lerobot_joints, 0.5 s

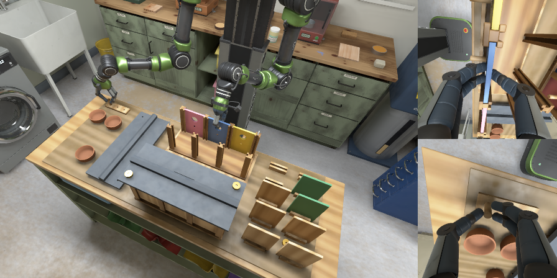R joints 44 4 96 -18 -65 -151, 401 -572 58, 0 0 -100, -34 94 0, 13, tips 0 -15 145, 12 15 146, -12 15 146. L joints -32 -11 131 -20 -85 -153, 391 68 171, 0 0 -100, 100 0 0, 1, tips 0 11 144, 12 -8 145, -12 -8 145. Torso joints 746. Base. Camera 1062 286 936, -58 -23 -78, -41 91 4
{"right_j1.pos": 43.8, "right_j2.pos": 4.5, "right_j3.pos": 95.9, "right_j4.pos": -18.2, "right_j5.pos": -64.6, "right_j6.pos": -151.4, "right_grip.pos": 11, "right_thumb_x.pos": 0.0, "right_thumb_y.pos": -15.5, "right_thumb_z.pos": 144.5, "right_index_x.pos": 11.5, "right_index_y.pos": 15.0, "right_index_z.pos": 145.9, "right_middle_x.pos": -11.5, "right_middle_y.pos": 15.2, "right_middle_z.pos": 146.0, "left_j1.pos": -32.2, "left_j2.pos": -10.5, "left_j3.pos": 131.1, "left_j4.pos": -20.0, "left_j5.pos": -85.1, "left_j6.pos": -152.5, "left_grip.pos": 1, "left_thumb_x.pos": 0.0, "left_thumb_y.pos": 10.9, "left_thumb_z.pos": 143.9, "left_index_x.pos": 11.5, "left_index_y.pos": -7.8, "left_index_z.pos": 145.2, "left_middle_x.pos": -11.5, "left_middle_y.pos": -7.6, "left_middle_z.pos": 145.2, "t1.pos": 745.9, "forward.pos": 0.0, "left.pos": 0.0, "turn_left.pos": 0.0}

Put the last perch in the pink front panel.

{"right_j1.pos": 43.8, "right_j2.pos": 4.5, "right_j3.pos": 95.9, "right_j4.pos": -18.3, "right_j5.pos": -64.5, "right_j6.pos": -151.3, "right_grip.pos": 5, "right_thumb_x.pos": 0.0, "right_thumb_y.pos": -13.6, "right_thumb_z.pos": 144.3, "right_index_x.pos": 11.5, "right_index_y.pos": 11.7, "right_index_z.pos": 146.6, "right_middle_x.pos": -11.5, "right_middle_y.pos": 11.9, "right_middle_z.pos": 146.0, "left_j1.pos": -32.3, "left_j2.pos": -10.9, "left_j3.pos": 130.5, "left_j4.pos": -20.1, "left_j5.pos": -84.4, "left_j6.pos": -152.2, "left_grip.pos": 0, "left_thumb_x.pos": 0.0, "left_thumb_y.pos": -18.3, "left_thumb_z.pos": 127.2, "left_index_x.pos": 11.5, "left_index_y.pos": 12.0, "left_index_z.pos": 135.3, "left_middle_x.pos": -11.5, "left_middle_y.pos": 14.3, "left_middle_z.pos": 133.3, "t1.pos": 745.5, "forward.pos": 0.1, "left.pos": 0.1, "turn_left.pos": 0.0}
